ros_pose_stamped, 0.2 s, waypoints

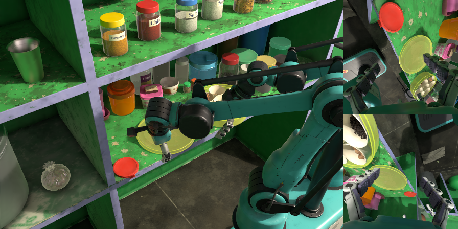R 347 99 101, 29 32 -90, -80 59 -5, 110. L 373 342 126, 40 -20 -89, 89 -13 43, 116. Camera -295 745 905, 63 -44 -64, -57 -82 -1
right_pose: {position: {x: 0.3471, y: 0.0989, z: 0.1009}, orientation: {x: -0.445, y: 0.868, z: 0.076, w: 0.207}}
right_gripper: {position: 0.1100}
left_pose: {position: {x: 0.3732, y: 0.3423, z: 0.1257}, orientation: {x: 0.744, y: 0.627, z: 0.092, w: 0.210}}
left_gripper: {position: 0.1160}

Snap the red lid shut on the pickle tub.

right_pose: {position: {x: 0.3651, y: 0.1661, z: 0.0913}, orientation: {x: -0.107, y: 0.959, z: 0.193, w: 0.179}}
left_pose: {position: {x: 0.3942, y: 0.3538, z: 0.1378}, orientation: {x: 0.793, y: 0.562, z: 0.117, w: 0.205}}
